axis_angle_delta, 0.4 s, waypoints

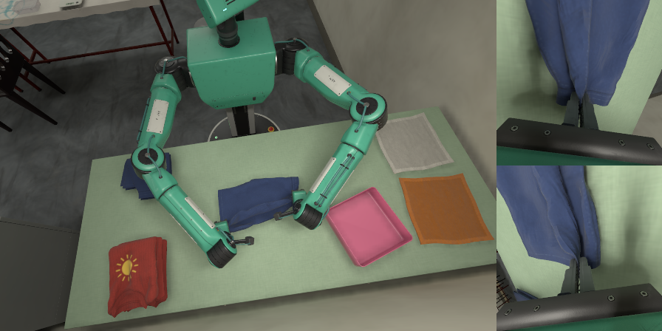R 666 -126 44, -50 -5 -86, 86 7 -50, 3. L 594 171 41, -50 2 -86, -86 3 50, 4. Base. Camera 819 6 947, -41 0 -91, 13 99 -6

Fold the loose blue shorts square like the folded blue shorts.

right position: 0.5 0.1 -0.8; rotation: -0.09 1.00 -0.02 3.3; gripper: 1.7
left position: 0.4 -0.2 -0.7; rotation: -0.03 1.00 0.00 5.1; gripper: 1.8
base: 0.0 0.0 0.0
